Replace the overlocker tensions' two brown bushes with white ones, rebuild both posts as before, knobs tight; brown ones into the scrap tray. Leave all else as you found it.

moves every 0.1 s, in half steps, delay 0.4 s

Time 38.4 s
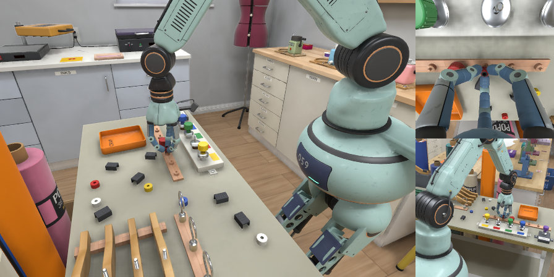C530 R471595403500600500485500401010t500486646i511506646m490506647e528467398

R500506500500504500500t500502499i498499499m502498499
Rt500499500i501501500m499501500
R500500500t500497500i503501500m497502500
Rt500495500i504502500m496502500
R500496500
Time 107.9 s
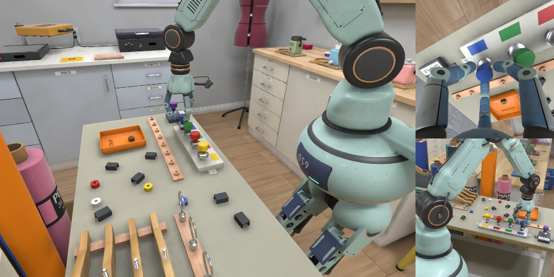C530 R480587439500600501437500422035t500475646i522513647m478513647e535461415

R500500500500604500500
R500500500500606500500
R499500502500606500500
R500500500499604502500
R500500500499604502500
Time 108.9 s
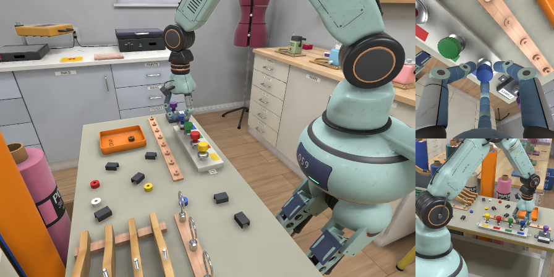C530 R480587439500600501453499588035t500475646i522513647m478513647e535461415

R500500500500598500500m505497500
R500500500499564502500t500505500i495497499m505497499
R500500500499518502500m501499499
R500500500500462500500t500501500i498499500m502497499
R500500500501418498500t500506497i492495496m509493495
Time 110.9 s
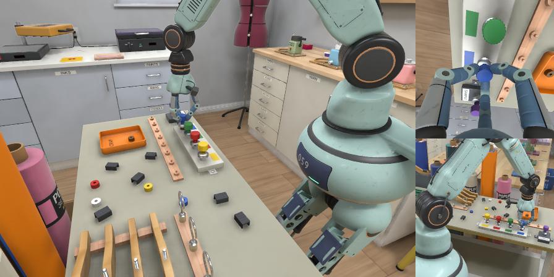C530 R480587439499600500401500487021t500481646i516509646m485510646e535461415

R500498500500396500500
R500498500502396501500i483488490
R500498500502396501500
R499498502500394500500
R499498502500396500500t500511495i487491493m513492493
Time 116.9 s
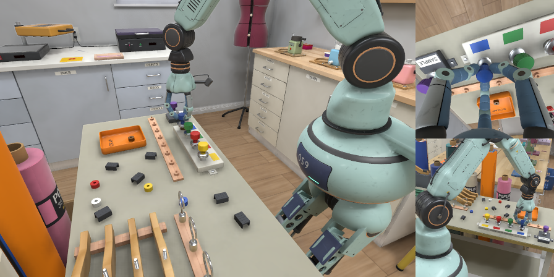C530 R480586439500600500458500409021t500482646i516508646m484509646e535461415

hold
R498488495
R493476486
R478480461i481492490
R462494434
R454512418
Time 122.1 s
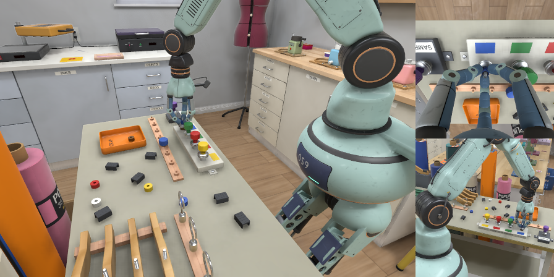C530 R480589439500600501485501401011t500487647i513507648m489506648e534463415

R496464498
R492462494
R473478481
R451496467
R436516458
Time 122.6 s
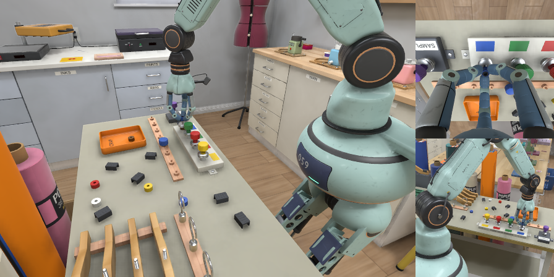C530 R480586439500600501485501401010t500488646i513507646m489506647e535461415

R434528457
R448530465
R464524477m508496496
R483514488i492495496
R495504496
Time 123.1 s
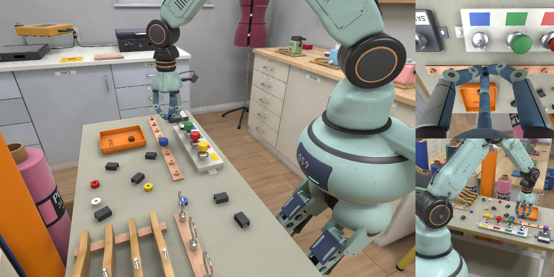C530 R468584432500600501485501401010t500488646i513507646m490506647e532463412

hold
hold
hold
R499522502
R499540502
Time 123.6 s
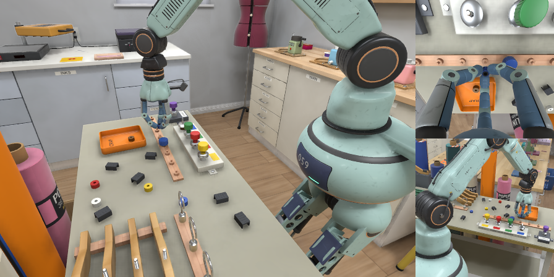C530 R461588427500600501485501401010t500488646i513507646m490506647e526470410

R500536500
R500520500
R500508500
R500502500
hold
hold
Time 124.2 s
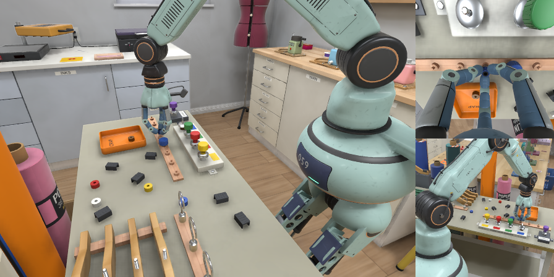C530 R461594427500600501485501401010t500488646i513507646m490506647e524473411

R500502500500502500500t500504498i493497497m506497497
R500504500500504500500t500501499i498499499m502499499
Rt500499500i501500500m499501500
Rt500497500i503502500m497502500
Rt500495500i504502500m496502500
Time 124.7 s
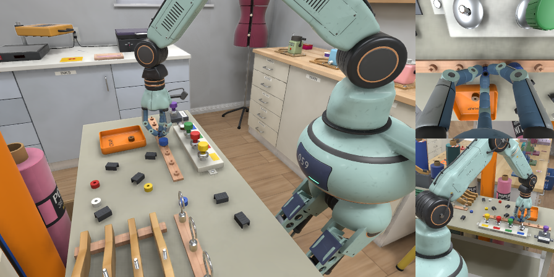C530 R461595427500600501485501401010t500488646i513507646m490506647e523474411

R500496500
R500480500t500497500i501501500m497502500
R503462503t500495500i503502500m494503500
R514442508t500490500i508505500m490506500
R529434518
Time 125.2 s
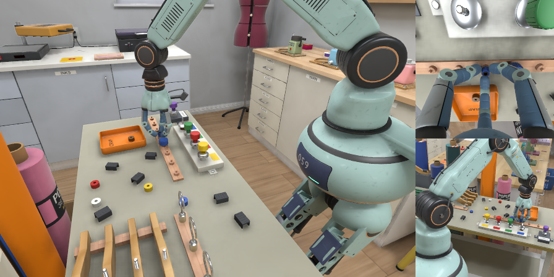C530 R461596427500600501483501401018t500484647i516508647m486508647e523474411

R556450536t500494500
R574478549498498499500i502502500
R567500546
R551518534501498498500
R528542517501498498500
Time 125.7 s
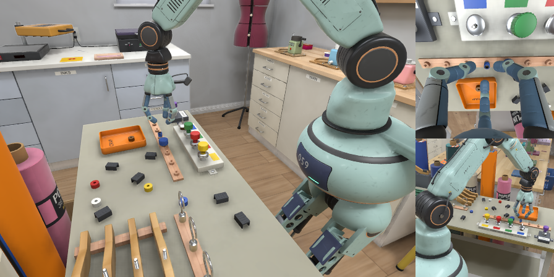C530 R466583430499600501483501401038t500473647i523513647m477513647e529466411

R508560506
R500554500
R498536499t500505500i495497500m505497500
R500518500
R500508500t500505500m505497500
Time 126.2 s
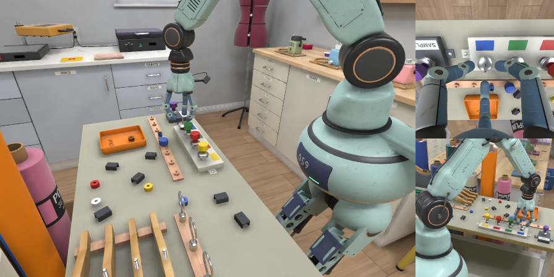C530 R480588439500600500485500401041t500472647i524514647m475514647e535461415

Rt500505500i495497500m505497500
Rt500505500i495497500m505497500
Rt500501499i497499499m503498499
Rt500504497i493496496m507496496
Rt500505497m508496495
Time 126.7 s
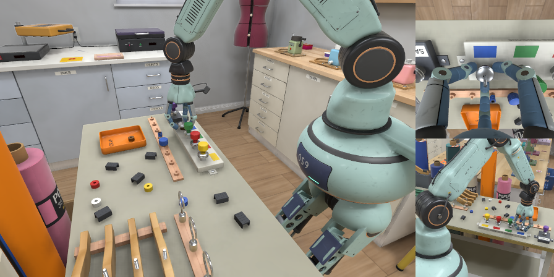C530 R480595439500600500485500401031t500477647i520512647m480512647e531466416

Rm507496496
R500498500
R500482500
R500464500m506497498
R500446500
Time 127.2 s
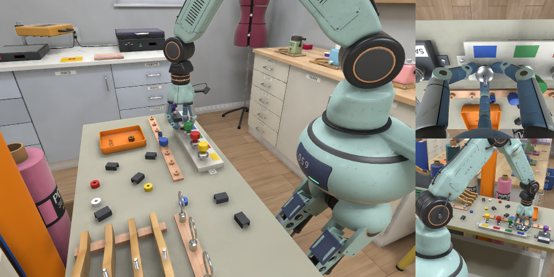C530 R480595439500600500485500401028t500478646i519511647m482511646e531466416

R496438500
R476456500
R450484499
R423508500
R410524501
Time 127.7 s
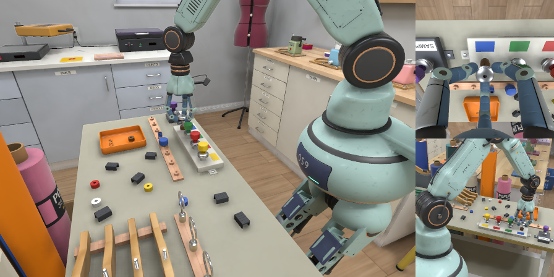C530 R480586439500600500485500401028t500478646i519511646m481511646e534462415

R423530500
R445528499
R471518500
hold
hold
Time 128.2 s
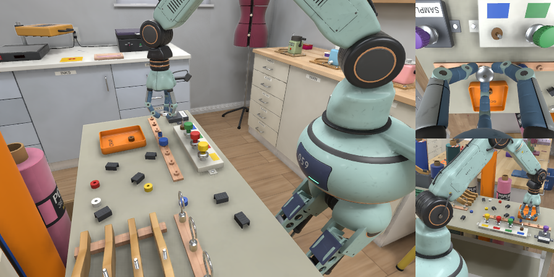C530 R464584439501600500485500401028t500478646i519511646m481511647e528468416

Ri493497497m506495497
hold
hold
R500516500
R500532500
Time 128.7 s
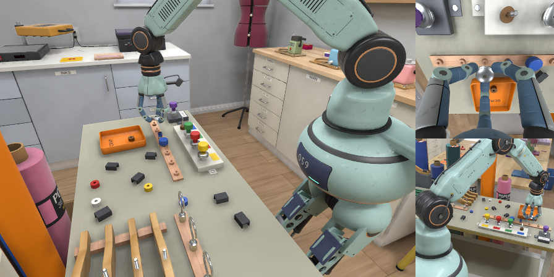C530 R457588439500600500485500401028t500478646i519511646m481511647e523475416

R498538499
R500536500i494496497m507497497
R500526500
R501516498
R501508498
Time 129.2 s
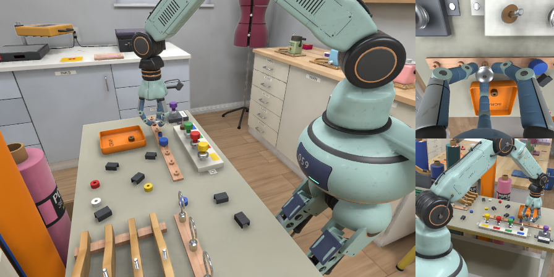C530 R457593439500600500485500401028t500478646i519511646m481510646e522476417

R500502500
hold
hold
R500502500500502500500t500504499i495497498m505497498
R500506500500504500500t500501500i498499500m502499500
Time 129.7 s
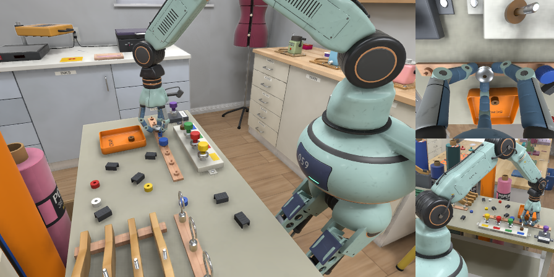C530 R457598439500600500485500401028t500478646i519511646m481511646e520480417

Rt500499500i501501500m499501500
Rt500497500i503502500m497502500
Rt500496500
R500500500
R500486500
R502470501m501500500
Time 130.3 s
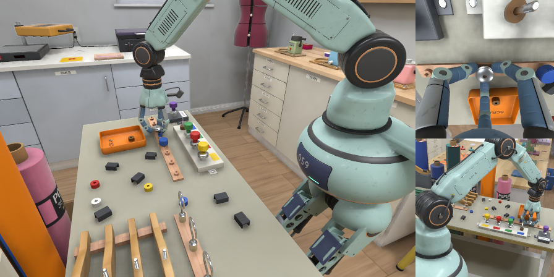C530 R457598439500600500483500401030t500478646i520511646m480511647e520480417

R509448500t500503499i496498499m505497498
R522432499t500502501i499500501m501500500
R548436500t500502499i497499499m504498498
R572452500500498500500t500499501i501501501m499501501
R583474500m498501500
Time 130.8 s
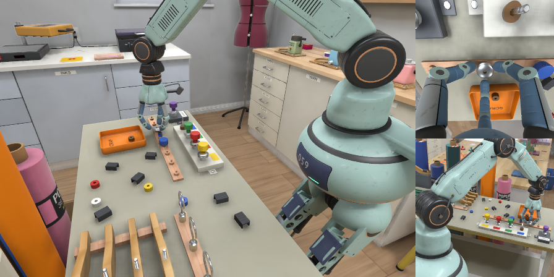C530 R457594439500600500483500401035t500474646i522512646m478512647e521478417

R581494501t500500501m498501501
R555516501501498498500
R529532500
R511550500
R504560500
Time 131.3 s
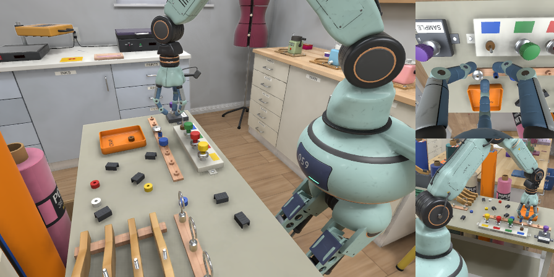C530 R474581439499600500484500401032t500475647i521512647m480512646e534463415

R500550500
R500530500t500506500i495497500m504498500
R500514500
R500506500t500506500i495497500m504497500
Rt500506500i495497500m504497500
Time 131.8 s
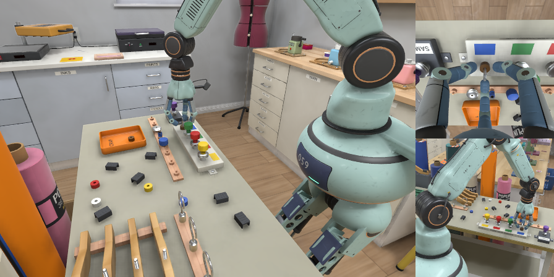C530 R480593439500600500485501401032t500476647i521512647m479512646e533464416

Rt500505500i496497500m504497500
Rt500506500i495497500m504498500
Rt500502499i497499499m502499499
Rt500504497i495497497m505497497
hold
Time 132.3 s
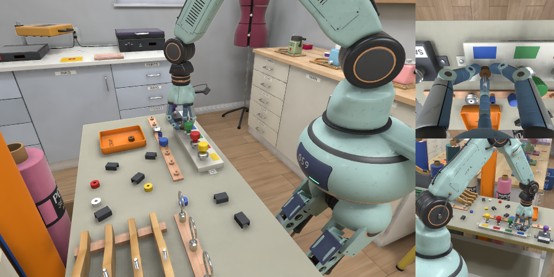C530 R480595439500600501485501401019t500484647i515509647m484509647e531466416

R498500499t500505498i494497497m506497497
R498484499t500508497i490494495m510495495
R500466500t500511495i486492493m513493493
R500444500
R498434499
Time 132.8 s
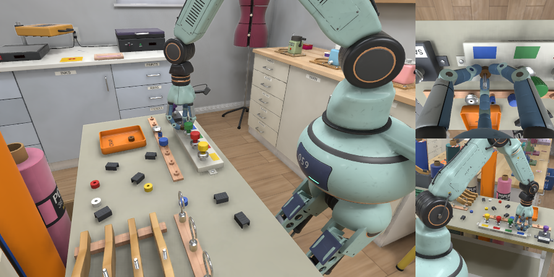C530 R480595439500600501485501401016t500485646i514508646m485508646e531466416

R488448497
R474474490i486493492
R446492480
R418498472
R403502467
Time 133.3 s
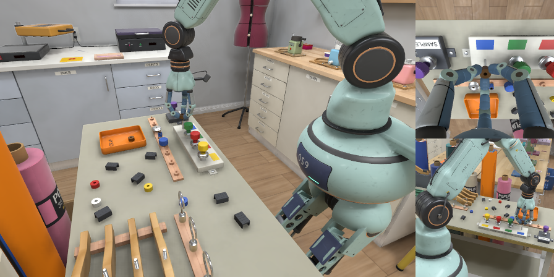C530 R479583439500600501485501401015t500486646i514508646m486508646e536460414

R400502464
R402502464
R401502466499498502500
R402510464
R407520467
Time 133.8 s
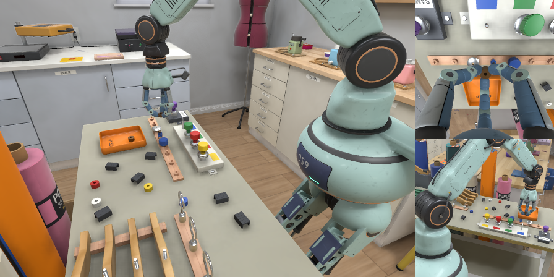C530 R460581433500600501485501401014t500486646i514508646m486508646e529467412

R426528473
R451528482
R475516491
R492504499
hold
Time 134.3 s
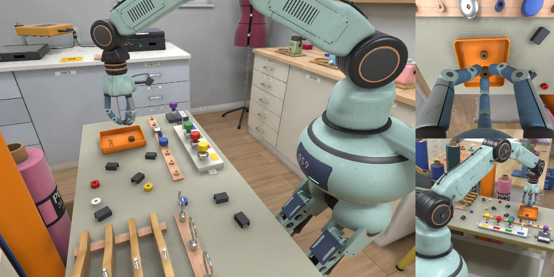C530 R434584423501600501485501401014t500486646i514508646m486508646e515487409

hold
R499510502
R497524501
R497542503
R497554503t500508496i490494494m509495495
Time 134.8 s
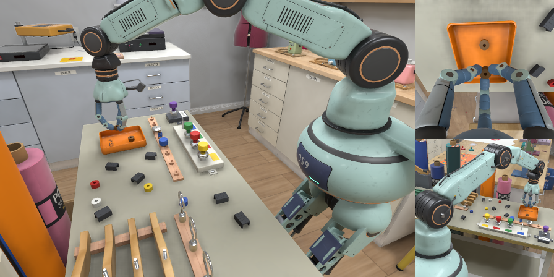C530 R429587422500600501485501401014t500486646i514508646m486508646e510496409

R497548503t500503499i496498499m503498499
R497530501t500499500i501501500m499501500
R500514500t500497500i503502500m497502500
Rt500495500i504502500m496502500
hold
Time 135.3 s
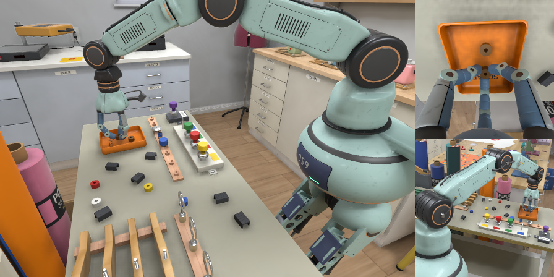C530 R429595422500600501485501401015t500486646i514508646m486508646e509501409

Rm499500500
R500500500t500497500i503502500
R500488500i503502500
R498470499t500494500i505503500m498501500
R501446494t500496500i503501500m498502500
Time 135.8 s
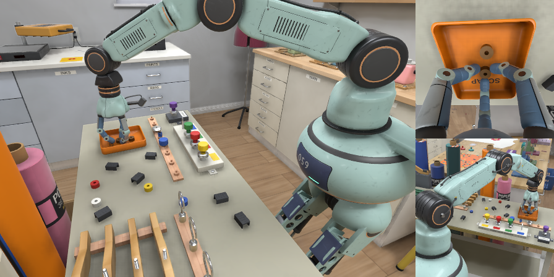C530 R428599422500600501486501401023t500482646i516510646m482510646e508503409

R502434481500498500500i501501500
R506450452498486499500
R510474424498474499500m499501500
R511490408500468500500
R511496402500466500500
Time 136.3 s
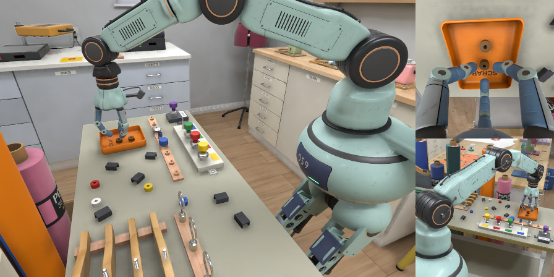C530 R428591421499600501486501401031t500476646i521512646m481511646e509499409

R513500403500466500500
R511498402500466500500
R511500402500466500500
R512500400500466500500
R514500401500466500500
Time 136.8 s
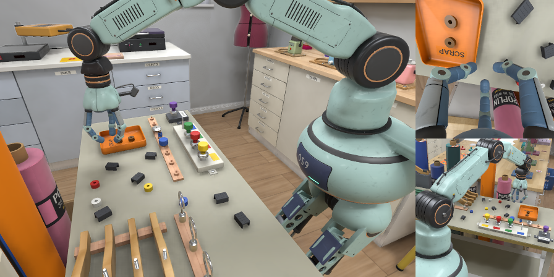C530 R431585399500600500512500401032t500476646i521512646m480512646e512491399

R514500401500466500500
R511506404498466499500
R511512408498466499500
R509520427500466500500
R507522450500468500500
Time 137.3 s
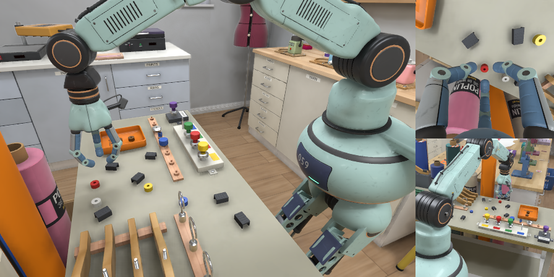C530 R434585374499600501540501408032t500476646i521512646m480512646e514489386

R503516475500482500500
hold
hold
hold
R499508502
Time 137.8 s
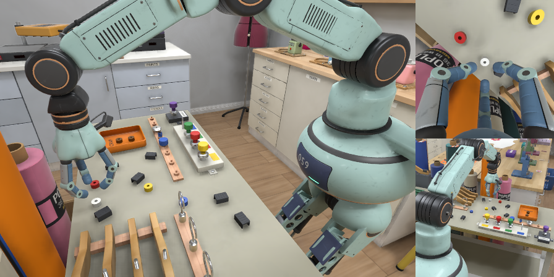C530 R437589352500600501568501427032t500476646i521512646m480512646e514494375

R499520502498498499500
R500536504
R500544504500500500500
R500538504
R499524502t500504500i497498500m503498500
R501512503
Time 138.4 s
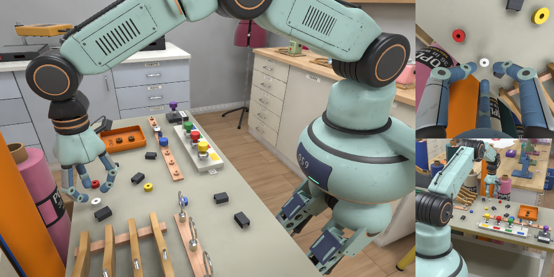C530 R437592352500600500569500428032t500476646i521512646m480512646e514496375

R500506500t500504500i497498500m503498500
Rt500504500i497498500m504498500
Rt500504500i497498500m504498500
Rt500504500i497498500m504498500
Rt500504500i497498500m504498500
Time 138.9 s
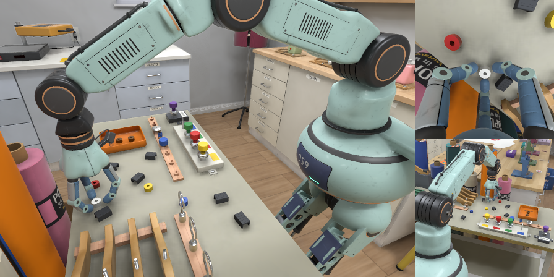C530 R437600353500600500569500428027t500479646i519511646m481511646e512500375

Rt500504500i497498500m504497500
Rt500501499i498499499m502498499
R500498500t500505497i493496496m507495496
R500484500t500509495i488493493m512493492
R499464502t500510495i488493493m513493492
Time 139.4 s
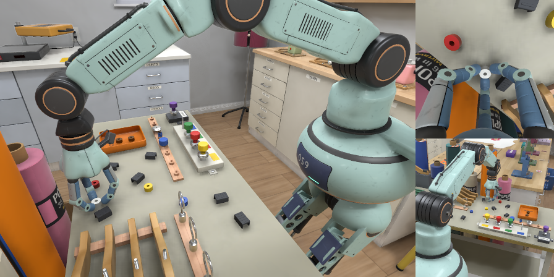C530 R437600353500600500569500428018t500484647i515509647m486509647e512500375

R503440503
R506426511500502500500
R517434536500512500500
R531454562500522500500
R540476582500526500500
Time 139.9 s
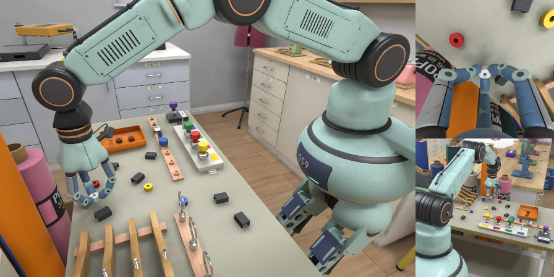C530 R437595353500600500569500428015t500485646i514507645m487508646e513498375

R544492592501526498500
R546500593501526498500
R545500595500526500500
R547500596500526500500
R547500596501526498500
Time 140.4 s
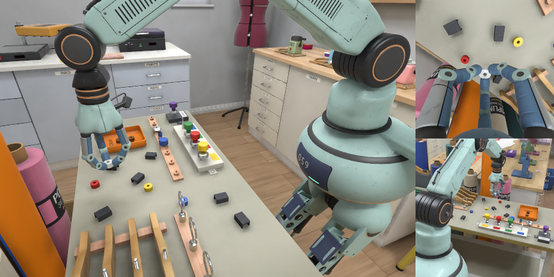C530 R443582365499600500558501419015t500485646i514507645m487508646e520481382

R546500593501526498500
R546500593501526498500
R546500593501526498500
R547500596502526501500i488495494m512492493
R547500596502526501500
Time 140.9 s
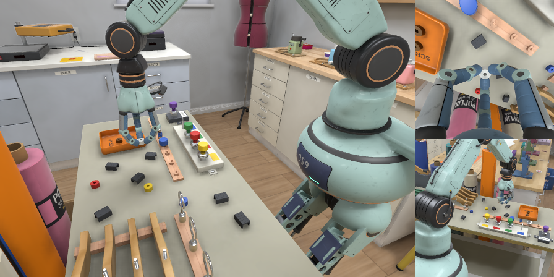C530 R457582394499600500534500406015t500485646i514507645m487508646e527469394

R546500593501526498500
R545500595501526498500
R544502592501526498500
R535504573501528498500
R524506548500524500500
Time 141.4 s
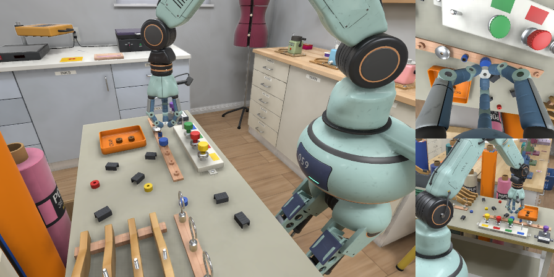C530 R470582420499600500510500400015t500485646i514508645m487507646e533462405

R513506524502514501500
R504502506503506499500
hold
hold
hold
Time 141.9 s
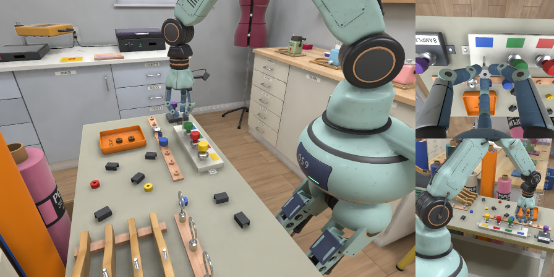C530 R479583438499600499488499401015t500485646i514508645m487507646e537460414

R500506500
R500510500
R500512500
R500512500
hold
R500502500
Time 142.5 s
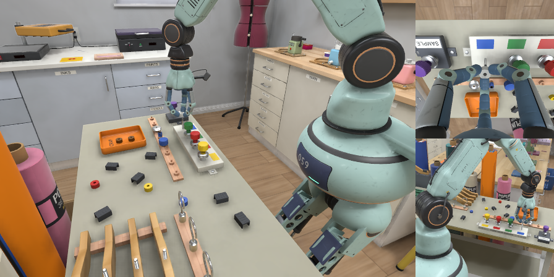C530 R480583439500600500485500401015t500485646i514508645m487507646e536460414

hold
hold
R500508500
R500518500
R500534500
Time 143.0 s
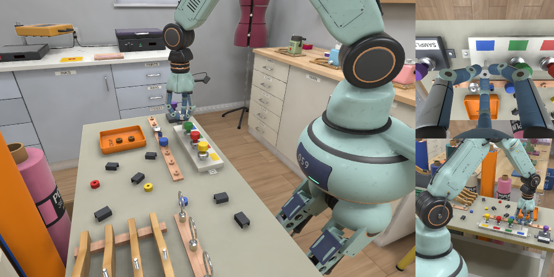C530 R480586439500600500485500401015t500485646i514508645m487507646e535461415

R500546500t500507497i491496496m510495495
R500540500t500502499i497499499m503498499
R500522500t500499500i501501500m499500500
R500510500t500497500i503501500m497501500
Rt500497500i503501500
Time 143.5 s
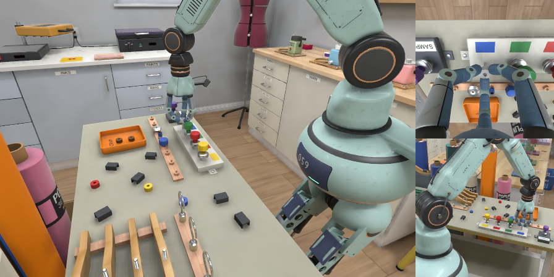C530 R480590439500600500485500401015t500485646i514508645m487507646e533463415

Ri502501500m498501500
Rt500498500m498501500
R500500500t500498500i501501500
R500486500m498501500
R500470500t500493500i506504500m494504500
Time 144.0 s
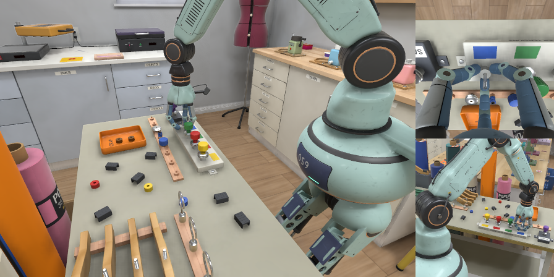C530 R480596439500600500485500401019t500483646i516509646m485508646e530466416

R500448500t500492501i507504501m493504501
R497436501t500493501m494504501
R484446502t500496501m496502501
R465468500
R439490499i501501500m499501500
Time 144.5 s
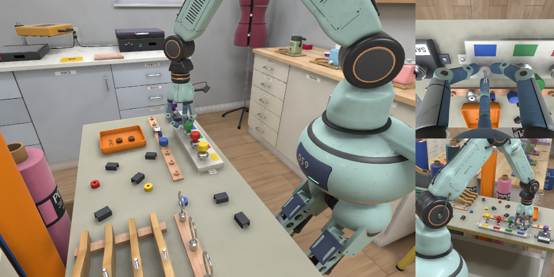C530 R480593439500600500485500401023t500481645i517510646m483510646e532464416

R419508499
R419530499
R432548500
R456562500499500502500
R480564500
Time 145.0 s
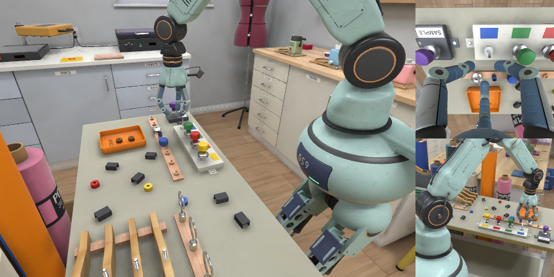C530 R472581439500600501485501401040t500472647i524514646m476514647e534463415

R496548500
R498530499t500505500i496498500m504497500
R500514500
R500506500t500505500i496498500m504497500
Rt500505500i496498500m504498500
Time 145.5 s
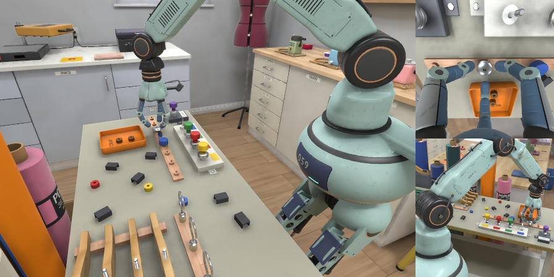C530 R457592439500600500485500401040t500472647i524514646m476514647e521478417

Rt500505500i496498500m504498500
Rt500503500i499499500m501500500
Rt500503498i496497498m504497498
Rt500505497i493496496m508495496
Ri493496497
